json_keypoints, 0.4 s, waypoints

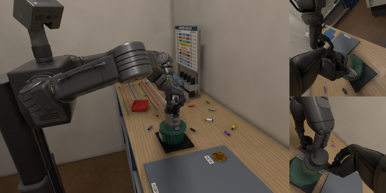R 563 -54 222, -1 0 -100, 100 -1 -1, 20, tips 13 23 104, 19 54 104, 5 57 104, -8 34 53, -18 33 48. L 563 51 221, 0 1 -100, 11 99 1, 21, tips 13 -23 104, 20 -56 104, 5 -56 104, -8 -34 53, -18 -33 48. Base. Camera 285 -818 604, 17 91 -37, 97 -22 -9
{"right": {"points": [563.5, -54.5, 342.3, 542.8, -53.8, 222.4, 582.9, -54.1, 222.2], "thumb": [12.7, 22.7, 103.9], "index": [19.2, 54.2, 104.1], "middle": [5.2, 56.6, 104.3], "ring": [-8.3, 33.9, 53.1], "little": [-17.8, 32.8, 47.8]}, "left": {"points": [563.0, 49.8, 340.9, 565.0, 70.9, 221.0, 560.7, 30.4, 220.8], "thumb": [12.8, -22.9, 104.0], "index": [19.8, -56.3, 104.3], "middle": [5.1, -56.3, 104.2], "ring": [-8.0, -34.2, 53.4], "little": [-17.8, -33.2, 48.3]}, "base": [0.0, 0.0, 0.000]}

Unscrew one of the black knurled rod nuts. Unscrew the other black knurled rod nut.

{"right": {"points": [563.4, -55.7, 343.6, 555.1, -65.9, 223.7, 570.0, -45.6, 223.6], "thumb": [13.6, 38.8, 99.7], "index": [18.9, 50.8, 103.1], "middle": [5.2, 48.1, 101.7], "ring": [-8.3, 33.9, 50.4], "little": [-17.3, 32.8, 44.6]}, "left": {"points": [562.1, 49.7, 342.3, 552.4, 58.0, 222.3, 571.6, 40.8, 222.4], "thumb": [14.3, -40.2, 99.3], "index": [18.9, -50.2, 103.2], "middle": [5.0, -49.6, 102.6], "ring": [-8.0, -34.2, 50.7], "little": [-17.4, -33.1, 45.7]}, "base": [0.1, -0.2, 0.000]}
